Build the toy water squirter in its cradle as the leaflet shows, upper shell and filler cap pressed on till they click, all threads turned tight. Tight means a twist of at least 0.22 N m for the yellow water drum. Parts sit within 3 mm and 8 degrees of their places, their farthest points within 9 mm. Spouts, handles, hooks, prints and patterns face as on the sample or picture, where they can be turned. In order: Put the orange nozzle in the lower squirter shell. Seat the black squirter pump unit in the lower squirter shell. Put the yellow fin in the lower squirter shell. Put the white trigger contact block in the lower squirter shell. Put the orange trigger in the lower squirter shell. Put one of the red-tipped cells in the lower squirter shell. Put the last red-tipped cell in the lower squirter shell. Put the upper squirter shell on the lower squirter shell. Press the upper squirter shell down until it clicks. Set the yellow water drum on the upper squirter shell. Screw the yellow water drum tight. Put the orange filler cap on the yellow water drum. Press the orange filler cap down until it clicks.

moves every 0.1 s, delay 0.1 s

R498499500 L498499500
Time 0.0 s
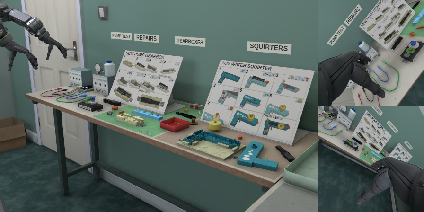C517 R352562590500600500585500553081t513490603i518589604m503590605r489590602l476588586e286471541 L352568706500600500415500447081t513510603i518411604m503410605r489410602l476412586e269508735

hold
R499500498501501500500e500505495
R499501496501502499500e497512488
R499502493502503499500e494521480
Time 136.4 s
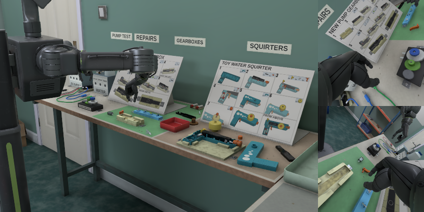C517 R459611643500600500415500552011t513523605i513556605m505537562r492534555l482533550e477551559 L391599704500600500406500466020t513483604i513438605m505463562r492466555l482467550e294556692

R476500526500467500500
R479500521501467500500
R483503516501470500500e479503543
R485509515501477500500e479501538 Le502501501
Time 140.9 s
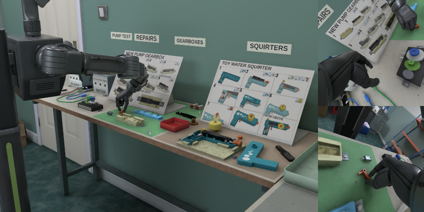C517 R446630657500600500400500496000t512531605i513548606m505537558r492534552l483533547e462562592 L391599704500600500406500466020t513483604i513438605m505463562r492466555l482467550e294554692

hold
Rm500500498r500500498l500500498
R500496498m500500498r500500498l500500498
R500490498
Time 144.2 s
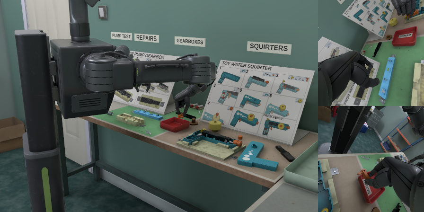C517 R520611583500600500401500516000t512531605i513548606m505538553r491535547l482535543e525551513 L476598640500600500401500486020t513483604i513438605m505463562r492466555l482467550e378554648

B505485494
hold
hold
hold
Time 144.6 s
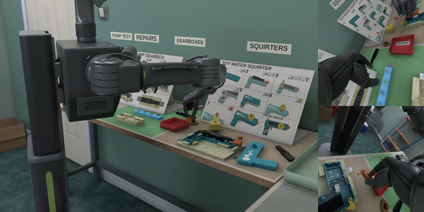C517 R526611575500600500402500518000t512531605i513548606m505538553r491535547l482535543e530551505 L483598634500600500401500488020t513483604i513438605m505463562r492466555l482467550e385554643

hold
hold
hold
hold
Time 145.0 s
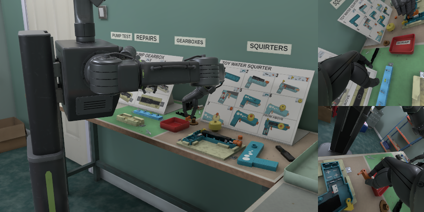C517 R526611576500600500402500518000t512531605i513548606m505538553r491535547l482535543e529551506 L483599634500600500401500488020t513483604i513438605m505463562r492466555l482467550e385554644

hold
hold
hold
Re499492504
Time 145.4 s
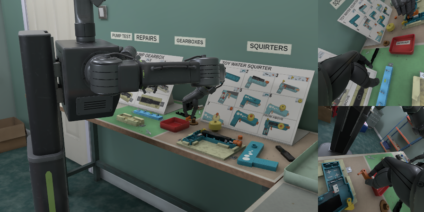C517 R526611576500600500402500518000t512531605i513548606m505538553r491535547l482535543e529551506 L483599634500600500401500488020t513483604i513438605m505463562r492466555l482467550e385554644

Re499488505
R500499498500503500500
R500499497500507500500
R501500495500512500500e504494489
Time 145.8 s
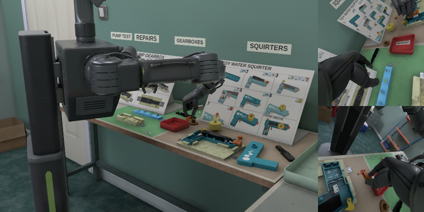C517 R526611576500600500402500520000t512531605i513548606m505538553r491535547l482535543e530548505 L483599634500600500401500488020t513483604i513438605m505463562r492466555l482467550e385554644

R502499494500516500500
R503499493500522500500
R503499492500526500500e509500471
R503499491501530500500
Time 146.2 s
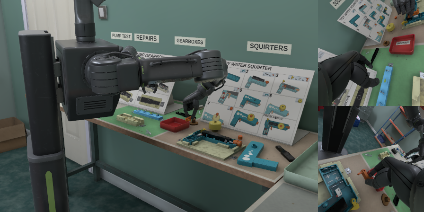C517 R527611575500600500407500536000t512531605i513548606m505538553r491535547l482535543e531546501 L483599634500600500401500488020t513483604i513438605m505463562r492466555l482467550e385554644

R503499490501531500500
R503499490501532500500
R503499490500533500500e503484475
R503499491500533500500e500476478
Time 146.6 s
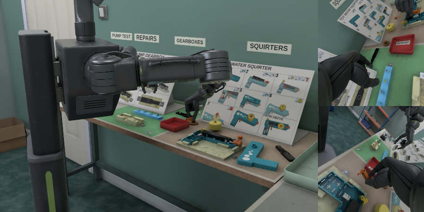C517 R528611572500600500427500568000t512531605i513548606m505538553r491535547l482535543e534544489 L483599634500600500401500488020t513483604i513438605m505463562r492466555l482467550e385554644

R504499491500533500500e498472484
R504499490501533500500e496469489
R503499490501533500500e494467494
R503500491500532500500e488457508
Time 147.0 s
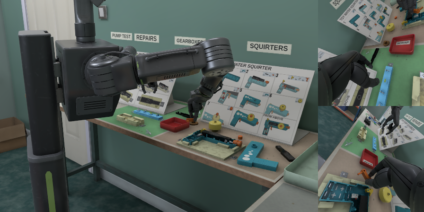C517 R530611569501600500460501592000t512531605i513548606m505538553r491535547l482535543e534535482 L483599634500600500401500488020t513483604i513438605m505463562r492466555l482467550e385554644

R502499492500532501500
R504499493500528500500e475446534
R502498493500521500500e479462527
R500499493499516501500e492486508
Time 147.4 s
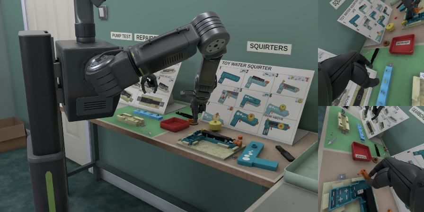C517 R531611566500600500497500600000t512531605i513548606m505538553r491535547l482535543e528517488 L483599634500600500401500488020t513483604i513438605m505463562r492466555l482467550e385554644

R499500494500514501500e506508488
R502499496501516500500e515523474
R504499495501521499500e517531469
R504499493501527499500e515532472
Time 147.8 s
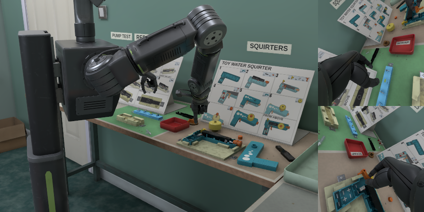C517 R531611564499600499516501599000t512531605i513548606m505538553r491535547l482535543e528517487 L483599634500600500401500488020t513483604i513438605m505463562r492466555l482467550e385554644

R504499492501531499500
R504498491501533499500
R504499491501533500500
R504499491500533500500
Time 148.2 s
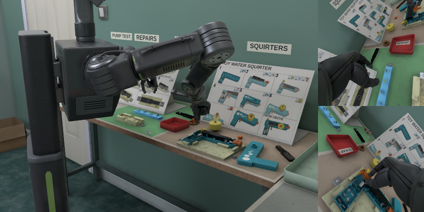C517 R533611562500600500549500587000t512531605i513548606m505538553r491535547l482535543e532527479 L483599634500600500401500488020t513483604i513438605m505463562r492466555l482467550e385554644

R504500491500533500500e501506510
R503499491500533500500e500503514
R503500490500533500500e499502517
R503500491500532500500e498498519
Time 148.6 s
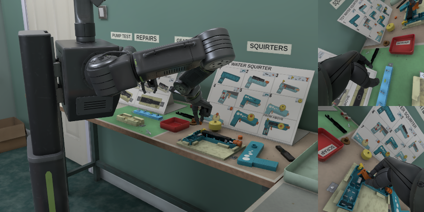C517 R534611559500600500580500561000t512531605i513548606m505538553r491535547l482535543e533530480 L483599634500600500401500488020t513483604i513438605m505463562r492466555l482467550e385554644

R503500491500532499500e497498522
R503500492499533499500e495494526
R502501493499533500500e492488530
R502501494500532500500e489485533
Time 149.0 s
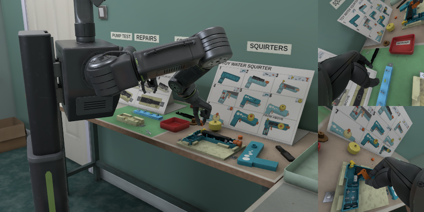C517 R536611556500600500597500524000t512531605i513548606m505538553r491535547l482535543e532529487 L483599634500600500401500488020t513483604i513438605m505463562r492466555l482467550e385554644

R501501495500531500500e488486532
R502502494500530500500e488489529
R503507492499524500500e493497520
R503513491500517500500e498505512
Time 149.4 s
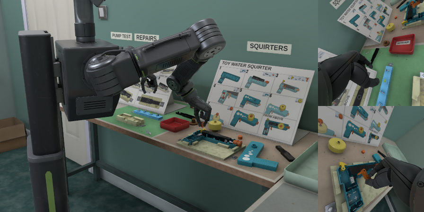C517 R536612555500600500599500486000t512531605i513548606m505538553r491535547l482535543e528524498 L483599634500600500401500488020t513483604i513438605m505463562r492466555l482467550e385554644

R503517492500509500500
R501516495
R500512497
R499508498
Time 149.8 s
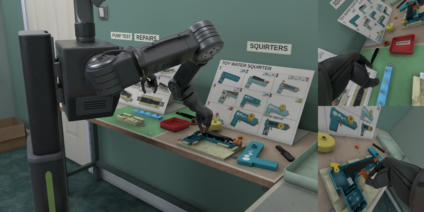C517 R538617552500600500596500471000t512531605i513548606m505538553r491535547l482535543e528526501 L483599634500600500401500488020t513483604i513438605m505463562r492466555l482467550e385554644

hold
hold
hold
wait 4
R500502500500501499500
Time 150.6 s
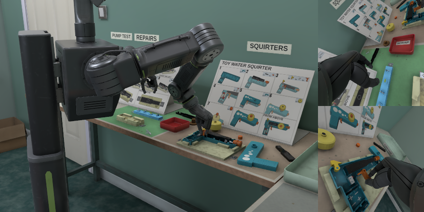C517 R538619552500600500596500471000t512531605i513548606m505538553r491535547l482535543e528528502 L483599634500600500401500488020t513483604i513438605m505463562r492466555l482467550e385554644

R500504502500502499500
hold
hold
hold
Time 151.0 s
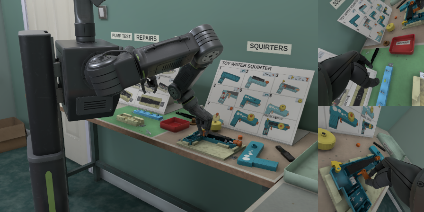C517 R538620553500600500595500469000t512531605i513548606m505538553r491535547l482535543e528529503 L483599634500600500401500488020t513483604i513438605m505463562r492466555l482467550e385554644

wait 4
R500501499
R500503498500499500500
R500504498
R500504499
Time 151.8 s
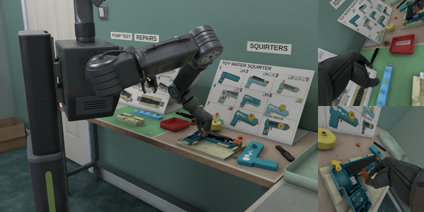C517 R538621553500600500595500470000t512531605i513548606m505538553r491535547l482535543e528530503 L483599634500600500401500488020t513483604i513438605m505463562r492466555l482467550e385554644

hold
R499501499
hold
hold
hold
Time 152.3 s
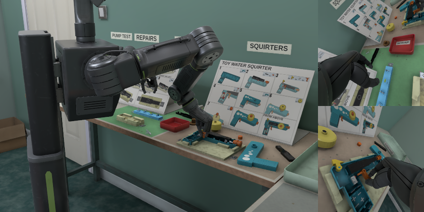C517 R538622553500600500595500470000t512531605i513548606m505538553r491535547l482535543e528530503 L483599634500600500401500488020t513483604i513438605m505463562r492466555l482467550e385554644

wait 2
R499502499500501500500
R499504499501502500500t503512496r500501500
R499506499
R500506499500502500500
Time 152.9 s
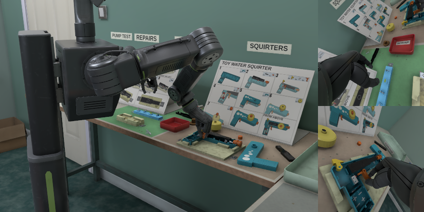C517 R538623553500600500595500469000t513531605i513548606m505538553r491536547l482535543e528531504 L483599634500600500401500488020t513483604i513438605m505463562r492466555l482467550e385554644

R500505499
R500502499500501500500
hold
hold
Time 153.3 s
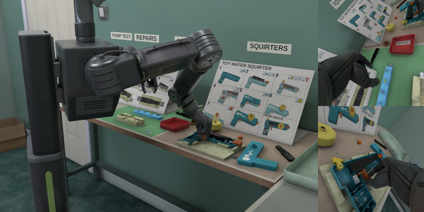C517 R538625553500600500595500467000t513531605i513548606m505538553r491536547l482535543e528533504 L483599634500600500401500488020t513483604i513438605m505463562r492466555l482467550e385554644

hold
hold
hold
Rt501506498i501494498
Rt501500500i500499500
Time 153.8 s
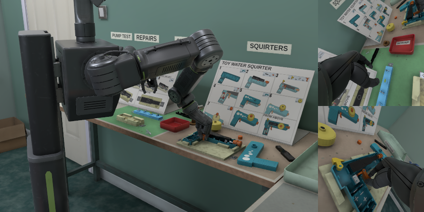C517 R538625553500600500595500467000t513531605i513548606m505538553r491536547l482535543e528533504 L483599634500600500401500488020t513483604i513438605m505463562r492466555l482467550e385554644

Rt500499500i500501500
Rt500498500i500502500
Rt500497500
Rt501497500i500502500
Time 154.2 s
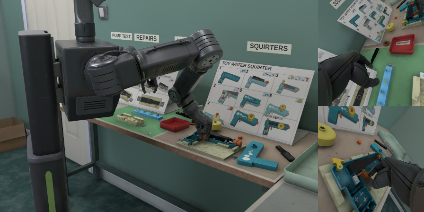C517 R538625553500600500594500467002t513530605i513550606m505538553r491536547l482535543e528533504 L483599634500600500401500488020t513483604i513438605m505463562r492466555l482467550e385554644

Rt500494500i499504499m500498503r500498502l500499502
Ri499503499m500499503r500499503
Rt500493500i499501499m500499506r500498506l501498505
Rl500500503
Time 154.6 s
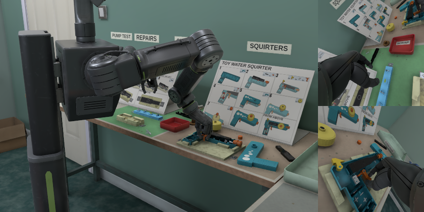C517 R538625553500600500594500467004t512529604i513553605m506537555r491535550l481534545e528533504 L483599634500600500401500488020t513483604i513438605m505463562r492466555l482467550e385554644

Rt500493501r500500503l500500503
Rt501493501m500500502r500500502
Rt501492502m500500502r500500502
Rl501500501
R498497499t501492502m500500502
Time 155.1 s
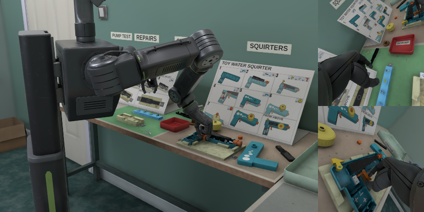C517 R538625553500600500594500467004t512528603i513553605m506536560r491534554l481534548e528533504 L483599634500600500401500488020t513483604i513438605m505463562r492466555l482467550e385554644

R498492499t501492502
R498484500t501492502m500500502l500499501
R499477500e497483496
R500475499t500501500
